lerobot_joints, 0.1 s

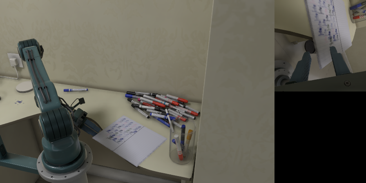R joints -43 71 108 51 39 37, 308 41 12, -5 -86 -50, -22 -48 85, 40. Camera -571 -440 880, 79 25 -56, 28 -96 -3
{"j1.pos": -42.6, "j2.pos": 70.8, "j3.pos": 108.0, "j4.pos": 50.5, "j5.pos": 39.3, "j6.pos": 37.4, "grip.pos": 36}

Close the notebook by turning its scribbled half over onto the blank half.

{"j1.pos": -40.4, "j2.pos": 70.6, "j3.pos": 110.8, "j4.pos": 49.7, "j5.pos": 36.0, "j6.pos": 38.5, "grip.pos": 36}
